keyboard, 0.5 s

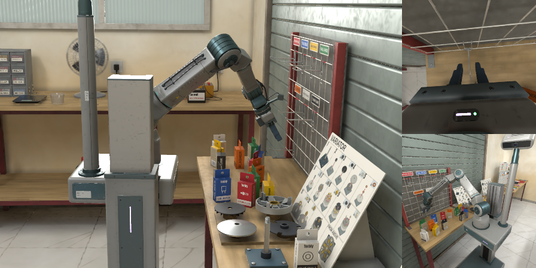R 323 532 2097, 50 86 3, 6 0 -100, 30. Base. Camera 674, 0 24 97, 100 -1 0

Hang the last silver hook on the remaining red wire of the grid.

> d3 f5 w1
